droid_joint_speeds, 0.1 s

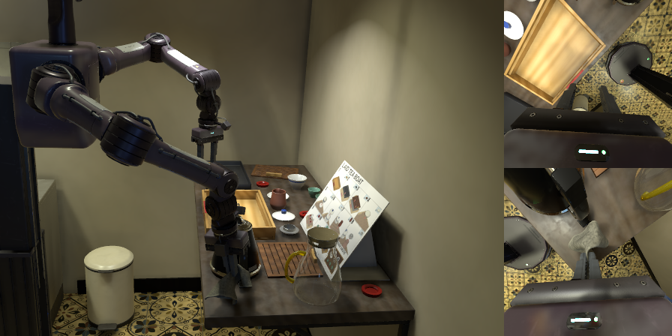R joints 75 50 -106 86 -50 -10 -116, 526 -264 953, 18 8 -98, 86 -50 12, 4. L joints 107 46 -118 104 -72 8 -86, 475 224 1116, 0 0 -100, -80 -60 0, 46. Torso joints 928. Base. Camera 387 -1444 1640, 14 94 -31, 99 -13 6

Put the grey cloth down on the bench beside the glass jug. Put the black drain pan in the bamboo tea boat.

[0.13, -0.92, -0.38, -1.30, -0.29, 0.69, -0.53, 0.95, 0.04, 0.02, 0.02, 0.04, -0.04, 0.02, 0.02, 0.58, -0.018, 0.000, 0.000, 0.00]
